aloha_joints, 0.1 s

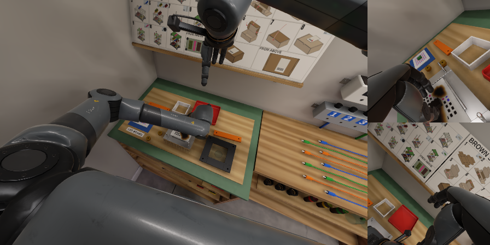R joints 96 44 -62 101 -111 94 -105, 503 50 454, 0 0 -100, 100 0 0, 96, tips 17 -13 122, 29 106 123, 6 107 125, -18 107 121. L joints 56 38 -86 102 48 -107 162, 490 133 86, 0 0 -100, -16 -99 0, 30, tips 17 -23 124, 26 -70 125, 6 -70 125, -13 -40 67. Torso joints 769. Base. Head 16 56. Camera 119 20 712, 54 15 -83, 28 -96 0
[0.970, 0.655, -1.507, 1.785, 0.840, -1.862, 2.829, 0.32, 0.017, -0.023, 0.124, 0.026, -0.070, 0.125, 0.006, -0.070, 0.125, -0.013, -0.040, 0.067, 1.670, 0.763, -1.076, 1.756, -1.937, 1.634, -1.841, 1.00, 0.017, -0.013, 0.122, 0.029, 0.106, 0.123, 0.006, 0.107, 0.125, -0.018, 0.107, 0.121, 0.769, 0.000, 0.000, 0.000, 0.279, 0.977]

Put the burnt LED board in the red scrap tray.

[0.966, 0.658, -1.507, 1.785, 0.838, -1.861, 2.834, 0.32, 0.017, -0.023, 0.124, 0.026, -0.069, 0.124, 0.006, -0.069, 0.125, -0.014, -0.040, 0.067, 1.669, 0.763, -1.077, 1.756, -1.938, 1.634, -1.841, 1.00, 0.017, -0.013, 0.122, 0.029, 0.106, 0.124, 0.006, 0.107, 0.125, -0.018, 0.107, 0.121, 0.769, 0.000, 0.000, 0.000, 0.280, 0.977]
